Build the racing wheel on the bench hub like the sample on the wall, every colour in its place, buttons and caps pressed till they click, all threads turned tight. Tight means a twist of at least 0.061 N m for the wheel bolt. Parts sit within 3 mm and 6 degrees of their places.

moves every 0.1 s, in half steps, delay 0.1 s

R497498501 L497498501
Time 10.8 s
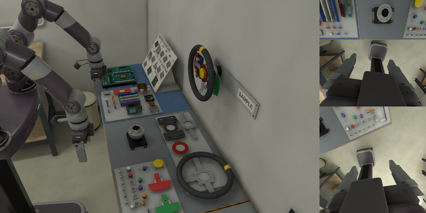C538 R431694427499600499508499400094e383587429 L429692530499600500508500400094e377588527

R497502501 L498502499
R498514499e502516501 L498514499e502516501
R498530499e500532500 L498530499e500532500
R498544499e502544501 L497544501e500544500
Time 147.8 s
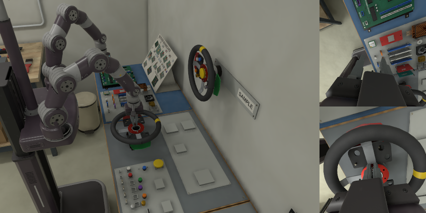C538 R471751532501600501600499501007e435639508 L416728634500600500597500474046e386619596

R496498494501624503500
R494498493501624503500
R494498493500624504500
R493498495498624504500
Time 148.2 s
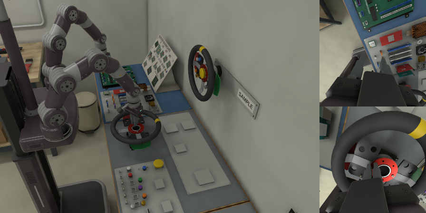C538 R471751532501600501563500422007e435639508 L416728634500600500597500474046e386619596

R493498495498624504500
R493498495501624503500
R493498495501624503500
R493498495501624503500
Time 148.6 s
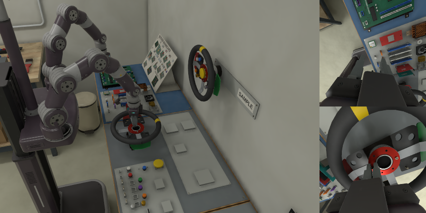C538 R471751532501600500478501402007e435639508 L416728634500600500597500474046e386619596

R493498495500624504500
R495498496501624503500
R494498498501624503500
R494498498499624502500
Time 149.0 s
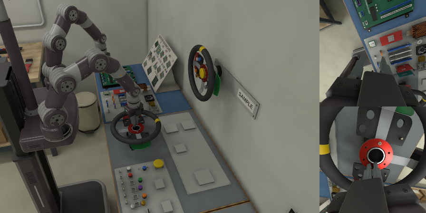C538 R471751532501600501410501456007e435639508 L416728634500600500597500474046e386619596

R494498498501624503500
R494498498501624503500
R494498498501624503500
R495498496499614502500
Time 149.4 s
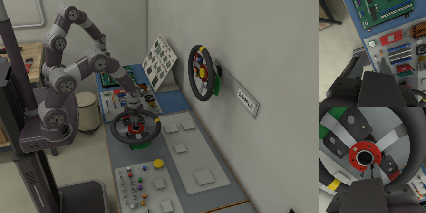C538 R471751532500600501405500533007e435639508 L416728634500600500597500474046e386619596

R495498496499574502500
hold
hold
hold
